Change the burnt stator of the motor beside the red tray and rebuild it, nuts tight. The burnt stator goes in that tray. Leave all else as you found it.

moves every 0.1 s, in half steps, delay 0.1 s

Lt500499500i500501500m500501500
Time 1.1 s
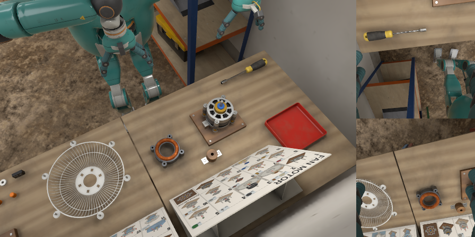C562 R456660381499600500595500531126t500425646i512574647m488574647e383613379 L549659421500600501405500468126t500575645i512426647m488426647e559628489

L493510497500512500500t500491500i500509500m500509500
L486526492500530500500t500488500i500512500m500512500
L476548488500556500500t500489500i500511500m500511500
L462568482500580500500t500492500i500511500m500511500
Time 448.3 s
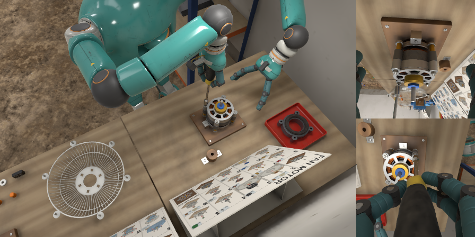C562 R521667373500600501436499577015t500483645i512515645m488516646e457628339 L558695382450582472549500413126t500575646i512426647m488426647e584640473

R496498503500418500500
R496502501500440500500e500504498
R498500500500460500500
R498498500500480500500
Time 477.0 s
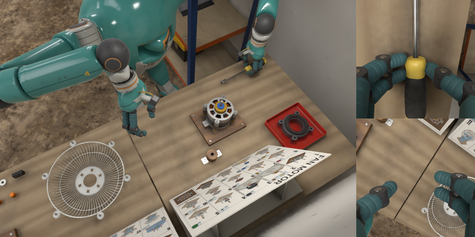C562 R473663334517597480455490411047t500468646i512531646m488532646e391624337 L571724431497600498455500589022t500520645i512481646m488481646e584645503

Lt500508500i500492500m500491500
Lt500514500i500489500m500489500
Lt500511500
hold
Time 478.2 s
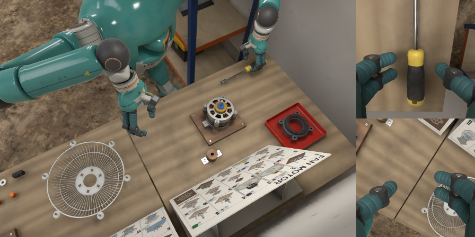C562 R473663334517597480455490411047t500468646i512531646m488532646e391624337 L571710431497600498455500589048t500533646i512468647m488469646e582640506

L500398500
L500400498
L502406498
L502420500
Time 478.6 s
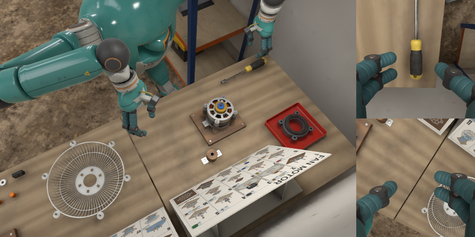C562 R473663334517597480455490411047t500468646i512531646m488532646e391623337 L571691431497600498455500589048t500533646i512468647m488469646e580635507

L500442500
L500466500
hold
hold
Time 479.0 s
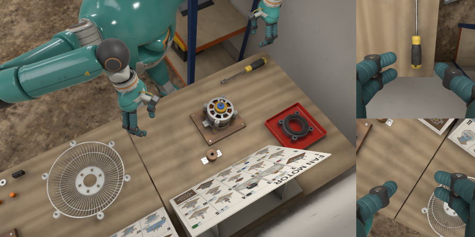C562 R473663334517597480455490411047t500468646i512531646m488532646e391623337 L571678431496600498455500589048t500533646i512468647m488469646e580632506

hold
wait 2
L500502498
hold
hold
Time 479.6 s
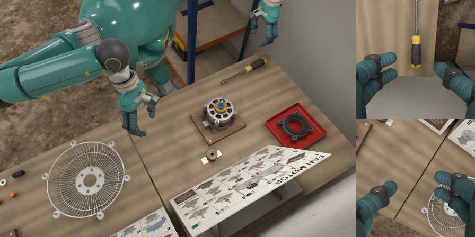C562 R473663334517597480455490411047t500468646i512531646m488532646e391623337 L571678431497600498455500590048t500533646i512468647m488469646e580632505

hold
hold
hold
hold
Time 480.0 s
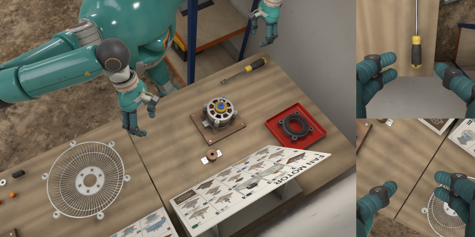C562 R473663334517597480455490411047t500468646i512531646m488532646e391623337 L571678431497600498455500590048t500533646i512468647m488469646e580632505

hold
hold
hold
hold
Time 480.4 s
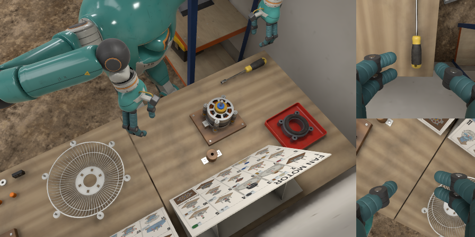C562 R473663334517597480455490411047t500468646i512531646m488532646e391623337 L571678431497600498455500590048t500533646i512468647m488469646e580632505

done
